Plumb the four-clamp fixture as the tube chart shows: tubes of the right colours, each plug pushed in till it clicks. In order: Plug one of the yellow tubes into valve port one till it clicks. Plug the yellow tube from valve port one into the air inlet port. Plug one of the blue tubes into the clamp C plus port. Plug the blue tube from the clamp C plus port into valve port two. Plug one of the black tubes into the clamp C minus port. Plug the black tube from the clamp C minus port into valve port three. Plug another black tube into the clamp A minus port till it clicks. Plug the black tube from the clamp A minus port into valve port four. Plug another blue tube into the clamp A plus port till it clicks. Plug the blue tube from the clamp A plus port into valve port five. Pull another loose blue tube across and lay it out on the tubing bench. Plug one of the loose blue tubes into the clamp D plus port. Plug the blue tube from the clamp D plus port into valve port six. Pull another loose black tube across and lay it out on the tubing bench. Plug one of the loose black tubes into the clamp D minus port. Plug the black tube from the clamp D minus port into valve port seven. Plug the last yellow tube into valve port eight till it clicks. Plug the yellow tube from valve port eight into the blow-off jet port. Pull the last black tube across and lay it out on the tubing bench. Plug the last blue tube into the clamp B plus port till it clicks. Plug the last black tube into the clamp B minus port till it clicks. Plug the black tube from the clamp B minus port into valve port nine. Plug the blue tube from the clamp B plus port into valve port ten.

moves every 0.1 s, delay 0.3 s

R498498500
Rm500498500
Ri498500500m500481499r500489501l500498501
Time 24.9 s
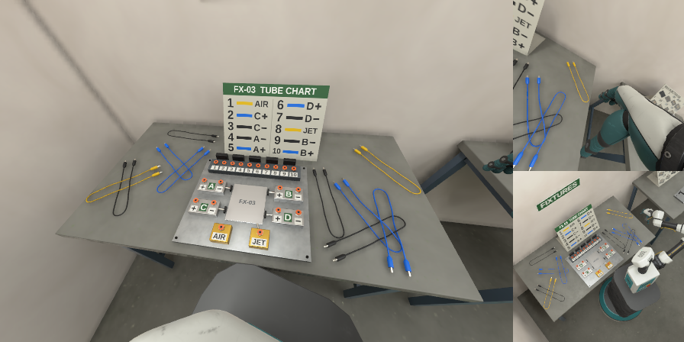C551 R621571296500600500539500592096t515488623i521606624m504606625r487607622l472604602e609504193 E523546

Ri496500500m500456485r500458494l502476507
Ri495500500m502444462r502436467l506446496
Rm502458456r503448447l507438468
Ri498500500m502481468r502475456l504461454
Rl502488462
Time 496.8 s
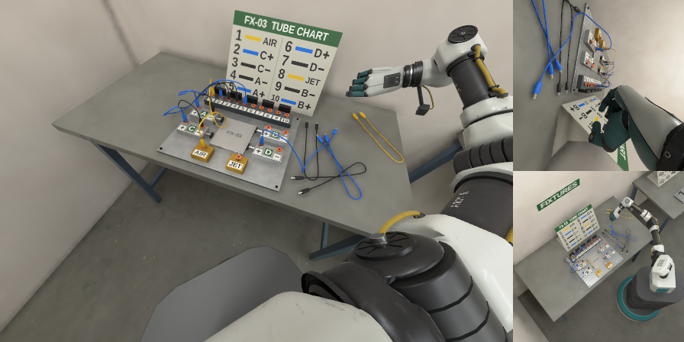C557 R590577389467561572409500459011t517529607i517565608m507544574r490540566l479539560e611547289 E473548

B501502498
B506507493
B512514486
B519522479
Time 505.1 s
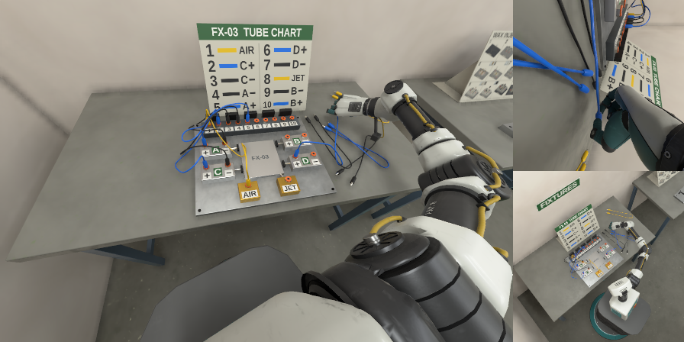C557 R593606404499561579400501498002t518534606i518558608m507545563r490542556l478542551e608562290 E473548

R502447498501496506500
R502449498502496507500
R503455496502497506500t500507497i502492496r499501499
R508469494501499504500t500508496i502491495
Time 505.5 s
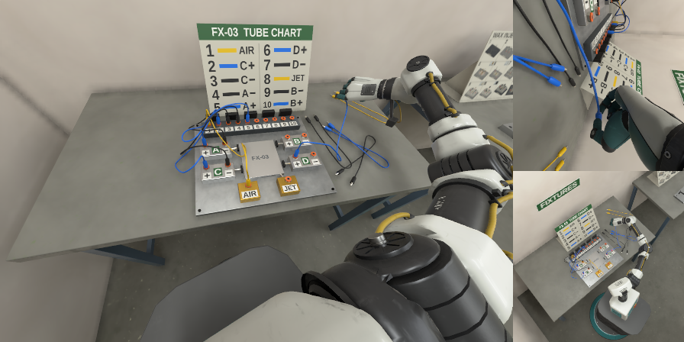C557 R593589404491560579400497492002t518534606i518558608m507545563r490542556l478542551e608558291 E473548

R512481492500500502500t500507497
R509491493t500506497i501493496
hold
hold
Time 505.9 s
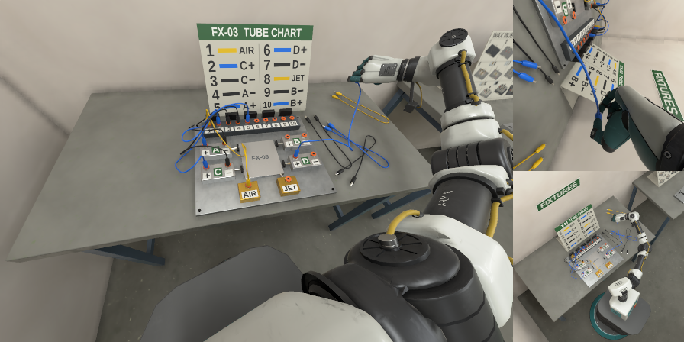C557 R597573403485558580401489489002t517534606i519558608m507545563r490543556l478542551e607554294 E473548

hold
hold
hold
R499499497
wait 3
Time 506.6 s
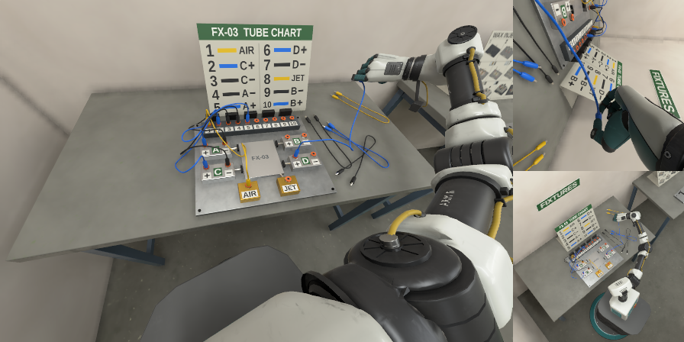C557 R598572403484558580401489489002t517534606i519558608m507545563r490543556l478542551e607554293 E473548

B501502500
B502509500
B505519500
R495496496500500500500 B508528500
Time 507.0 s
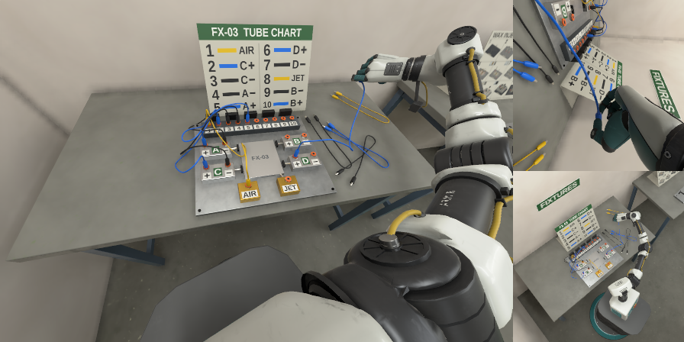C557 R597573403484558580401489489002t517534606i519558608m507545563r490543556l478542551e607554293 E473548

B510537500
B512545501
B514552501
B515558500
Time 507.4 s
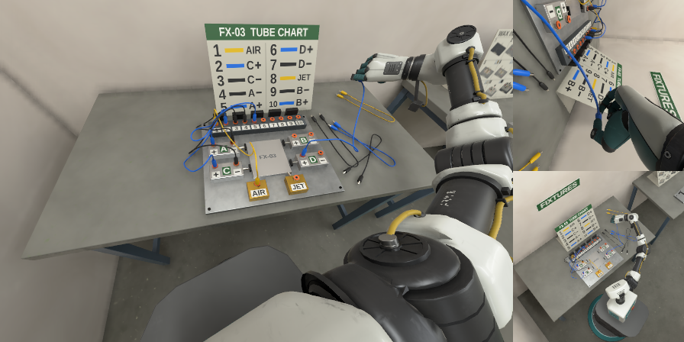C557 R596572403484558580401489489002t517534606i519558608m507545563r490543556l478542551e607553293 E473548

B516562500
R500498496 B518565500
B518565500
B517565501
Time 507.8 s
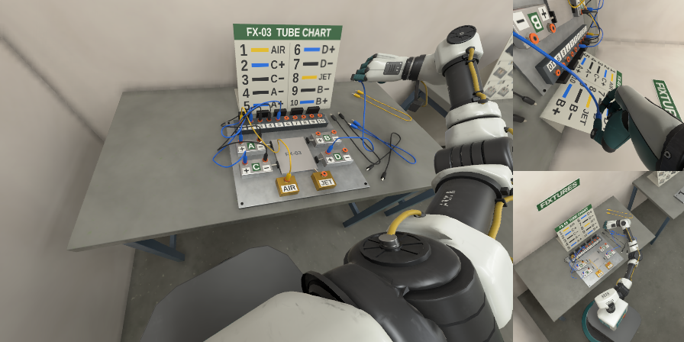C557 R597573403484559579401489489002t517534606i519558608m507545563r490543556l478542551e607554293 E473548

B517563501
B516560500
B515555500
B513549500
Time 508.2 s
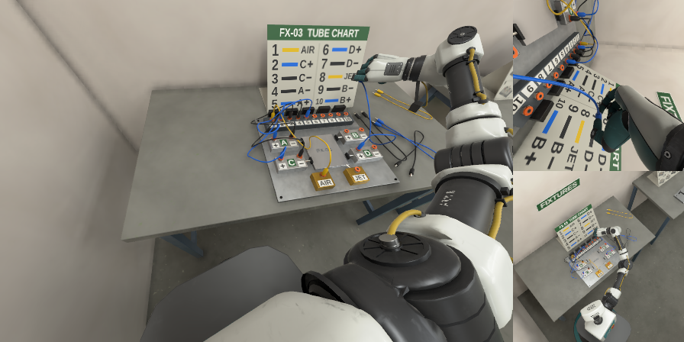C557 R598573403484559579401489489002t517534606i519558608m507545563r490543556l478542551e611554294 E473548

R500498498 B511541500
B509533500
B506524501
B503514501
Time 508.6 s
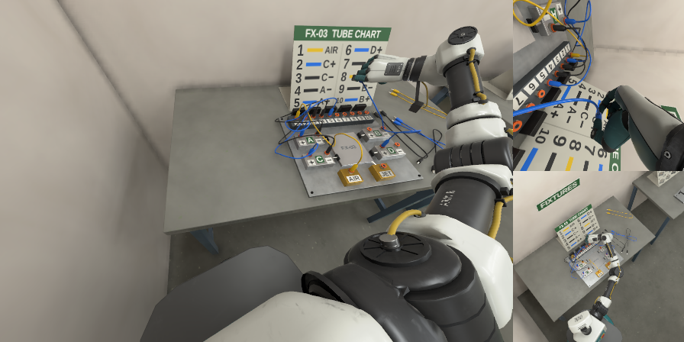C557 R598572403484559580401489489002t517534606i519558608m507545563r490543556l478542551e608554294 E473548

Rt501505498
hold
hold
hold
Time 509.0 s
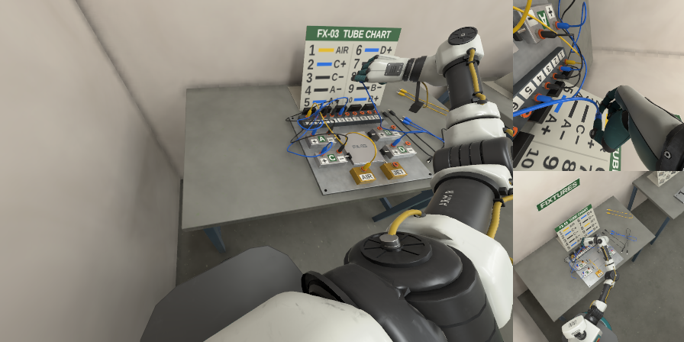C557 R598572403484558580401489489002t517534606i519558608m507545563r490543556l478542551e609554294 E473548

hold
hold
hold
hold
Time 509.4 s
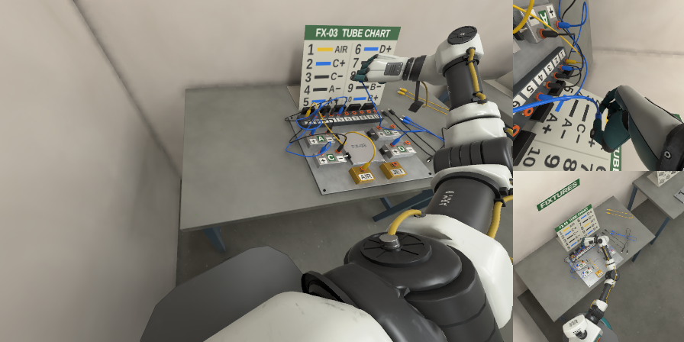C557 R597573403484559580401489489002t518534606i519558608m507545563r490543556l478542551e607554293 E473548

R501498497497503503500
R502498496492506506500
R503498496487510510500
R503498497484513513500
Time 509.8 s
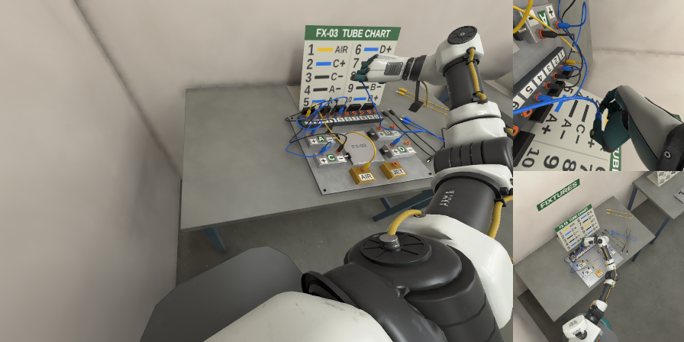C557 R598572403484559579401487490002t518534606i519558608m507545563r490543556l478542551e607554293 E473548

R503498497482515515500
R503498497482516516500
R503499497482516517500
R502499497482516517500
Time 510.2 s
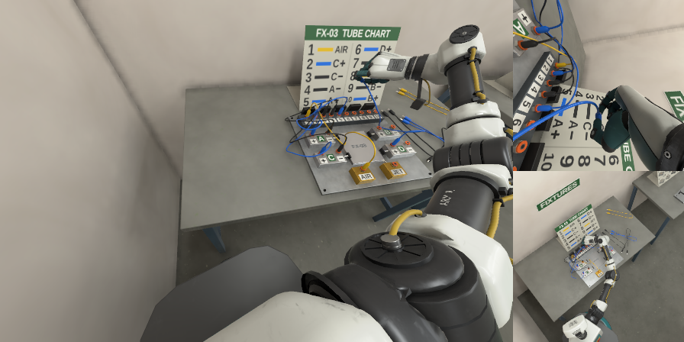C557 R599573402485573567405470511002t518534606i519558608m507545563r490543556l478542551e607554294 E473548

R501500497482516517500
R502501497482516517500
R502502497482516518500
R502502497482516518500
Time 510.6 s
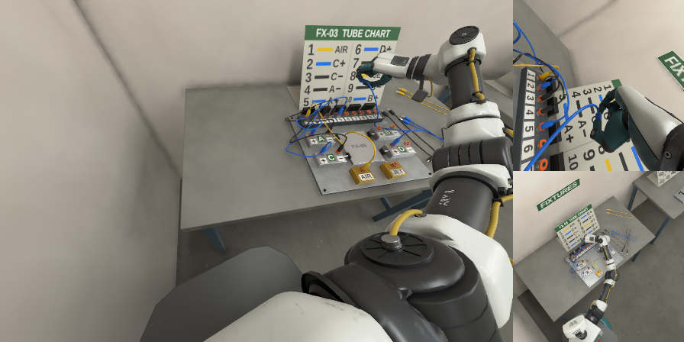C557 R600574401479584551420456541002t518534606i519558608m507545563r490543556l478542551e607554294 E473548

R501503497482516518500
R501503497482516518500
R501504497482515517500
R502505497481515517500
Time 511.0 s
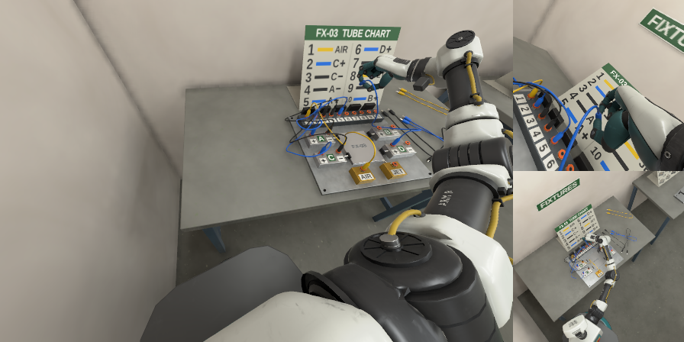C557 R601576400467588534445452568002t518534606i519558608m507545563r490543556l478542551e607554294 E473548

R501506497481516518500
R501507496482516517500
R501507496482516517500
R501508496481516516500
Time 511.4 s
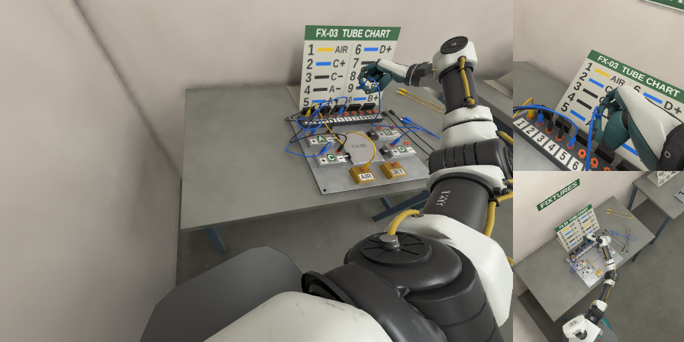C557 R602578400453585521469461587002t518534606i519558608m507545563r490543556l478542551e607556294 E473548

R500511497481516516500
R500514497481516514500
R501522496486513507500t501507497
R500529496492508500500
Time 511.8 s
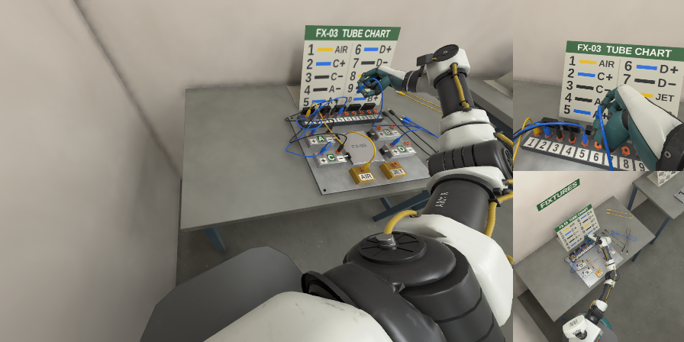C557 R602582399437577512497482598002t518534606i519558608m507545563r490543556l478542551e607556294 E473548

R500529496496504496500
R499524497498502496500
R500514497500501497500
R499506497500501498500
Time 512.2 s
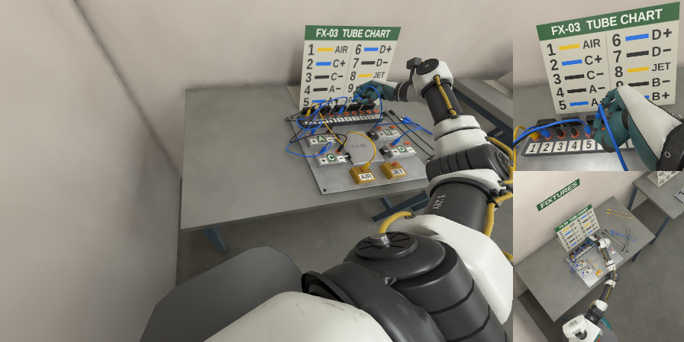C557 R602592399432573510514500599002t518534606i519558608m507545563r490543556l478542551e607558292 E473548

hold
hold
R499498497
hold
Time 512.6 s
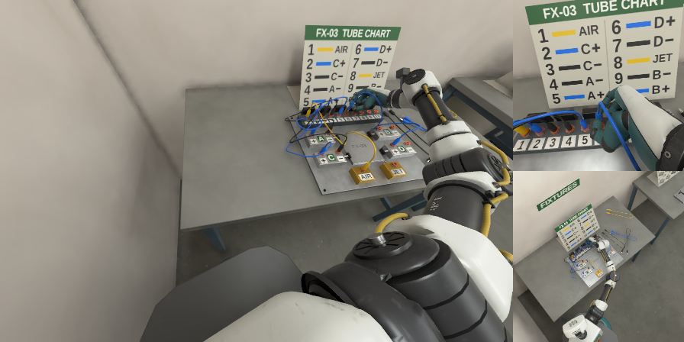C557 R602599399435576510516500599002t518534606i519558608m507545563r490543556l478542551e607560292 E473548

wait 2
R500498497501500497500
R500498497502500494500
R500500496
R499502497501500498500
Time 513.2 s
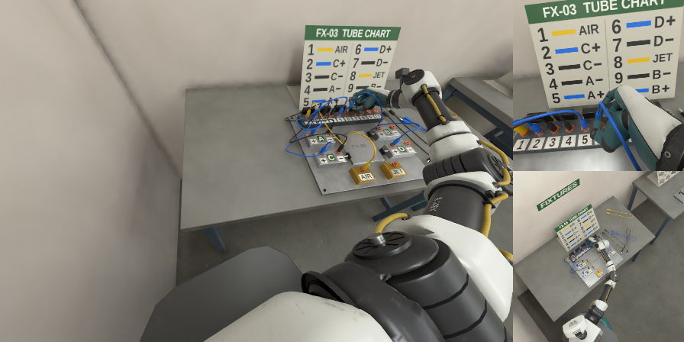C557 R603599399436576510516500599002t518534606i519558608m507545563r490543556l478542551e608560291 E473548

R499502497
hold
hold
hold
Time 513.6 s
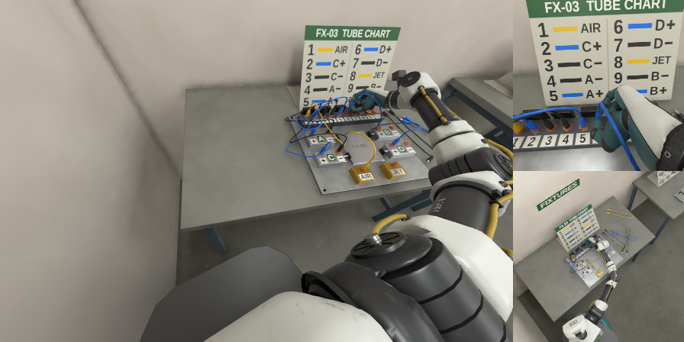C557 R603600399440579511515498599002t518534606i519558608m507545563r490543556l478542551e609559290 E473548

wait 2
R500498497
hold
R499500497
R499501497
R499501497
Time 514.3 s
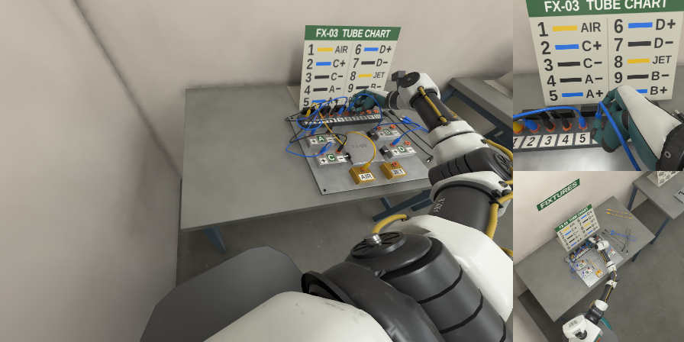C557 R603600399440579511515498599002t518534606i519558608m507545563r490543556l478542551e609559290 E473548

R499500498
R499499497
R499499496
hold
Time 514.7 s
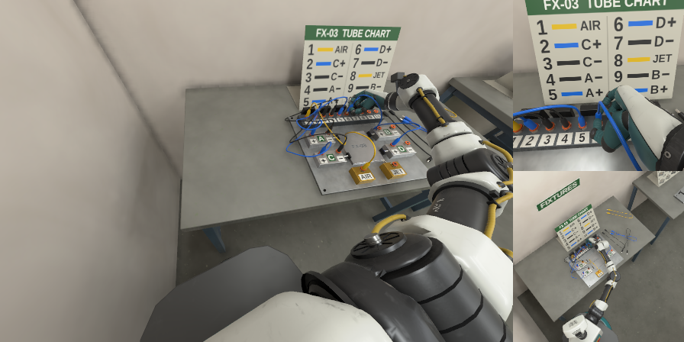C557 R603601399440579511515498599002t518534606i519558608m507545563r490543556l478542551e609559290 E473548

R500499497
R499500498
R499501497
R499502497t500509496i501491496
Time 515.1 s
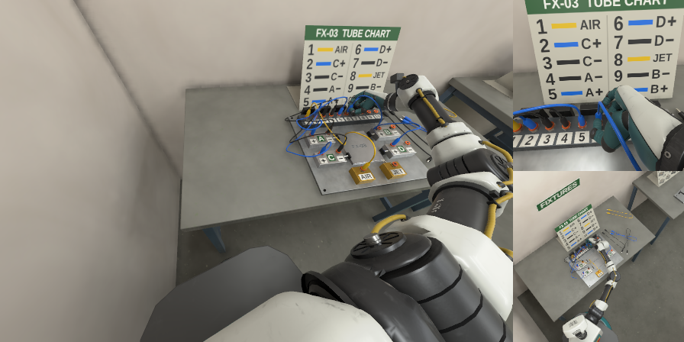C557 R603602399440579511516498599002t518534606i519558608m507545563r490543556l478542551e609559290 E473548

R499502497t501511495i502490495
Rt501512494i502488494
Rt501514493i502487492
Rt501515492i501485491
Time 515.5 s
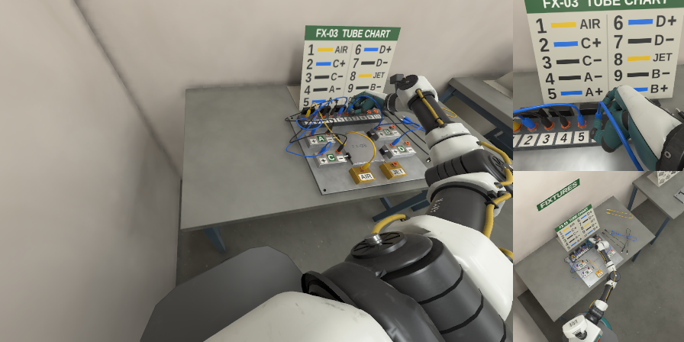C557 R603602399440579512516497599002t518534606i519558607m507545563r490543556l478542551e608560291 E473548

Rt501516492
hold
R498501497t502521488i503480487
R499503497t503522486i504479485
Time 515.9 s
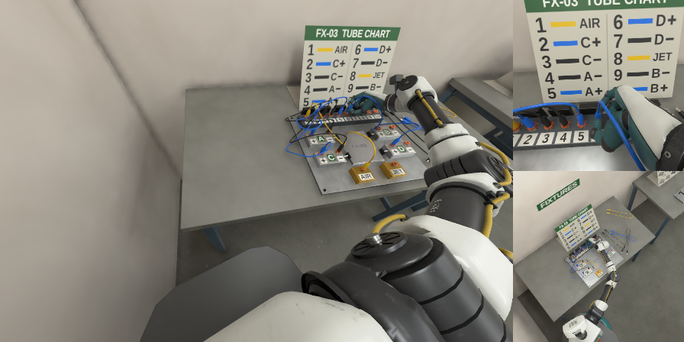C557 R603603399440579511516497599002t518534606i520558608m507545563r490543556l478542551e608560291 E473548

R499505497
R499507497
R498509497
R498511497
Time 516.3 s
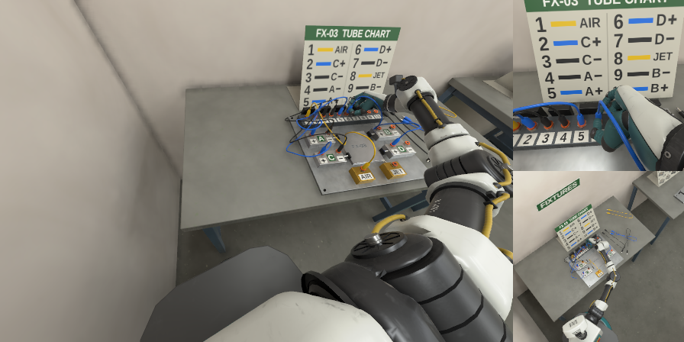C557 R603603399440579512516497599002t518535606i519558608m507545563r490543556l478542551e608561291 E473548

R498512497
R498512497
hold
R499508497
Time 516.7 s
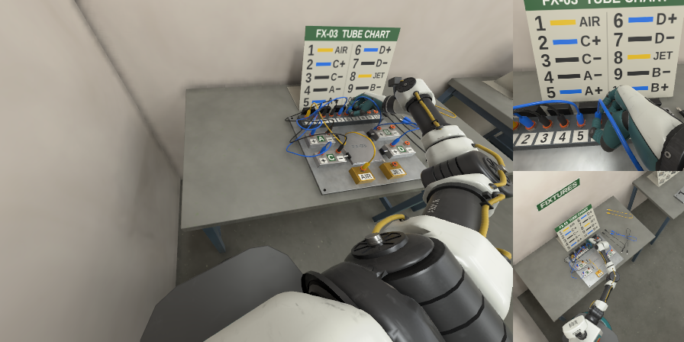C557 R604605399440579512516497599002t520534606i519558607m507545563r490543556l478542551e608563292 E473548

hold
hold
R499502497t499518490i503483490
R499496497500500500500t500506497i501494497
